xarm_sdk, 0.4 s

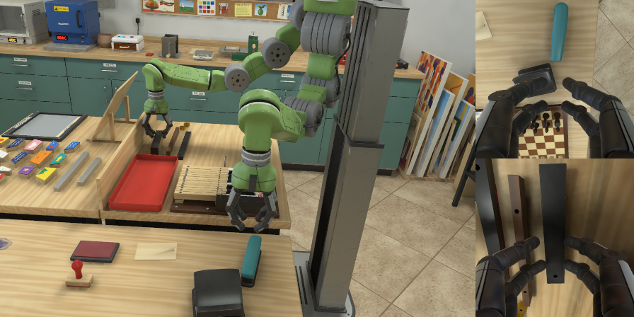R 626 -139 54, 0 0 -100, 100 8 0, 31, tips 18 -27 146, 18 20 145, -18 20 145, -18 -20 145. L 264 585 172, 0 0 -100, -100 10 0, 18, tips 19 17 147, 18 -17 146, -18 -17 146, -18 17 146. Base. Camera 303 1294 677, 0 -90 -45, -100 -2 6
right.set_servo_cartesian([626.2, -138.5, 54.1, -179.8, -0.1, 94.6])
right.set_gripper_position(210)
right.move_thumb(18.2, -27.0, 145.9)
right.move_index(18.4, 20.1, 144.9)
right.move_middle(-18.4, 19.7, 145.2)
right.move_ring(-18.4, -20.2, 145.0)
left.set_servo_cartesian([264.3, 584.8, 171.8, 179.9, -0.1, -95.5])
left.set_gripper_position(124)
left.move_thumb(18.6, 17.3, 146.6)
left.move_index(18.4, -17.2, 146.3)
left.move_middle(-18.4, -17.4, 146.3)
left.move_ring(-18.4, 17.3, 146.1)
base.move(0.0, 0.0, 0.0)

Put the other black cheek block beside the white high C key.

right.set_servo_cartesian([626.2, -138.0, 43.3, -179.9, -0.1, 94.6])
right.set_gripper_position(180)
right.move_thumb(18.2, -21.6, 146.5)
right.move_index(18.4, 20.1, 146.0)
right.move_middle(-18.4, 20.6, 146.4)
right.move_ring(-18.4, -20.3, 146.1)
left.set_servo_cartesian([264.2, 584.9, 171.7, 179.9, -0.1, -95.5])
left.move_thumb(18.6, 17.6, 146.5)
left.move_index(18.4, -17.7, 146.2)
left.move_middle(-18.4, -17.4, 146.2)
left.move_ring(-18.4, 18.1, 146.3)
